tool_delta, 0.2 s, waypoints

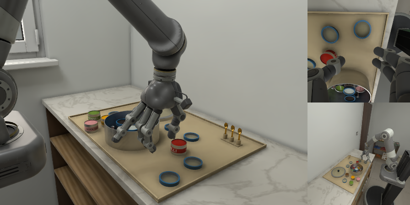R 21 324 655, -5 100 8, -82 0 -57, 67, tips 0 -46 176, 30 44 178, 0 44 178, -30 125 157. Base. Camera 1300, 0 32 95, 100 -1 0

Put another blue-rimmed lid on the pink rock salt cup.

R552507524499509505501t500500500i500500500m500500500r500499500 B500500500
